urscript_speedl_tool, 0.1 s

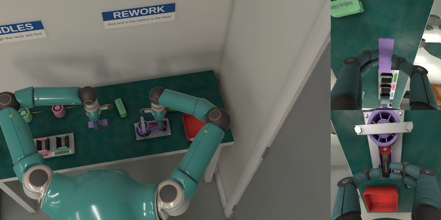R -35 1566 825, 0 100 -1, -17 1 98, 15, tips 0 -17 129, 12 15 130, -12 15 130. L -307 1506 791, 0 100 0, 17 0 -99, 22, tips 0 19 144, 12 -20 146, -12 -20 146. Base. Camera 2429, 0 87 49, 100 0 0

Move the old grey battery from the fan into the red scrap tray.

speedl(in_tool([-0.002, 0.005, 0.045, 0.00, 0.00, 0.00]), a=5) # right
rq_move(225) # right
set_thumb([0.000, 0.000, 0.000]) # right
set_index([0.000, 0.000, 0.000]) # right
set_middle([0.000, 0.000, 0.000]) # right
speedl(in_tool([0.000, 0.000, 0.000, 0.00, 0.00, 0.00]), a=5) # left
rq_move(240) # left
set_thumb([0.000, 0.000, 0.000]) # left
set_index([0.000, 0.000, 0.000]) # left
set_middle([0.000, 0.000, 0.000]) # left
set_base([0.000, 0.000, 0.00])
